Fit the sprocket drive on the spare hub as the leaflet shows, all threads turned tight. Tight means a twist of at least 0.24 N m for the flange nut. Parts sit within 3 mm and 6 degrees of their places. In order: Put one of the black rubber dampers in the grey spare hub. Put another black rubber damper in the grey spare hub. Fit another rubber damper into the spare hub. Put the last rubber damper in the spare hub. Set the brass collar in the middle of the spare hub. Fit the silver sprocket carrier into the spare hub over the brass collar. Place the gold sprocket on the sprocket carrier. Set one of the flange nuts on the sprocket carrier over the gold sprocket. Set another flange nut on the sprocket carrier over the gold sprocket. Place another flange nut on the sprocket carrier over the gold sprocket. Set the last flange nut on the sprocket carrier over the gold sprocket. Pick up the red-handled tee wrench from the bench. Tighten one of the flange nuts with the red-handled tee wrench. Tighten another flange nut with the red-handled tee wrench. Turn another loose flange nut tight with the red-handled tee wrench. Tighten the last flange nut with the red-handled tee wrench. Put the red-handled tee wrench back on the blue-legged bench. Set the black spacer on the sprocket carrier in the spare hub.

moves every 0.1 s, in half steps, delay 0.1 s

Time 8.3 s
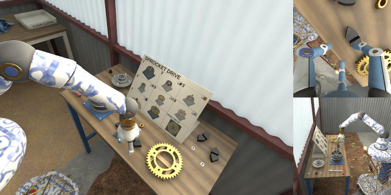C546 R489674340500600500597500476062t500461647i534519647m466519647e427560329

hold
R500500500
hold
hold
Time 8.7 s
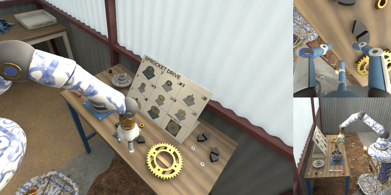C546 R489674340500600500597500476062t500461647i534519647m466519647e427560329

R500484500
R503468505500498500500
R519468523500492500500
R536480542500488500500
